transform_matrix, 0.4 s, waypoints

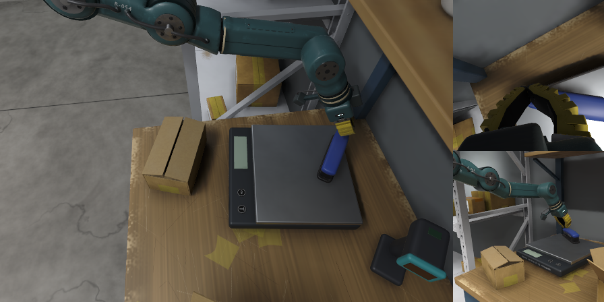R 557 -136 957, 50 -14 -85, -25 -97 1, 0. Base. Camera 193 -518 1519, 8 54 -84, 99 -14 1
matrix: 0.828 -0.249 0.503 0.557 -0.209 -0.968 -0.135 -0.136 0.521 0.007 -0.854 0.957; gripper: 0.000
base: 0.000 0.000 0.000

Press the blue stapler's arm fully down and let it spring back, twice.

matrix: 0.841 -0.246 0.482 0.545 -0.213 -0.969 -0.123 -0.135 0.497 0.000 -0.868 0.926
